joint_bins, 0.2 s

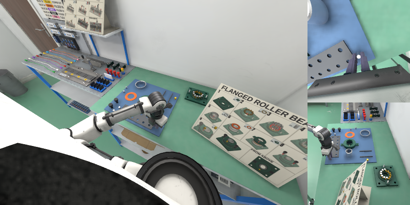R joints -101 82 92 142 -83 -95 -25, 503 146 883, 0 0 -100, -28 -96 0, 12. Torso joints 649. Base. Head 26 50. Camera 239 34 1437, 58 28 -77, 44 -90 0

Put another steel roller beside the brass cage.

128 129 125 128 125 127 128 18 128 128 128 128 128 128
